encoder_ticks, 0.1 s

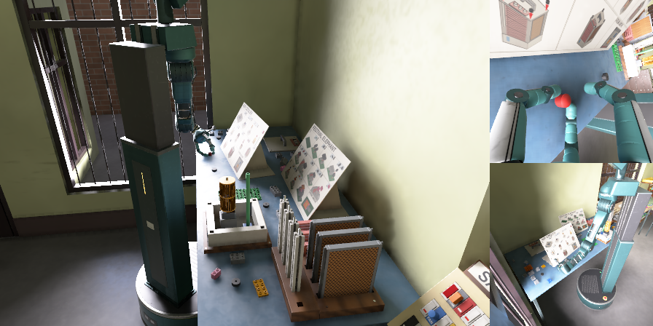R joints -49 26 56 -44 -95 -160, 374 144 782, -25 -79 -56, -91 0 41, 38, tips 0 -27 150, 28 16 153, -20 11 153. Torso joints 669. Base. Camera -873 -1051 1565, 71 54 -44, 60 -80 -1
1494,2341,2688,1543,964,228,38,0,-27,150,28,16,153,-20,11,153,669,0,0,2048

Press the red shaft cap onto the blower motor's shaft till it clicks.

1496,2343,2681,1544,969,230,50,0,-40,153,28,16,152,-25,14,154,668,0,0,2048
